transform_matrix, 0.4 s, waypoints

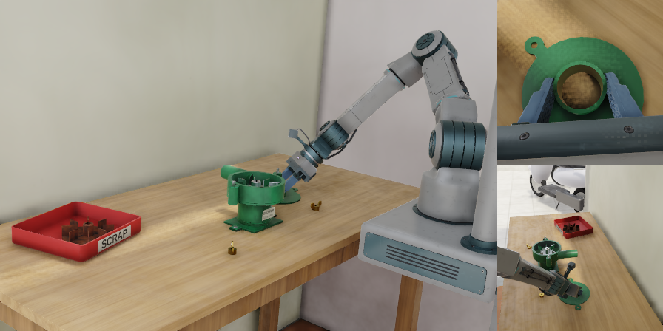R 576 -27 22, 45 52 -73, 75 -66 0, 55. Base. Camera -473 1437 574, 60 -76 -26, -77 -63 6
matrix: 0.479 0.753 0.450 0.576 0.546 -0.658 0.519 -0.027 0.687 -0.003 -0.726 0.022; gripper: 0.055
base: 0.000 0.000 0.000

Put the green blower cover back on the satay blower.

matrix: 0.480 0.753 0.450 0.572 0.546 -0.658 0.518 -0.019 0.686 -0.003 -0.727 0.088; gripper: 0.045
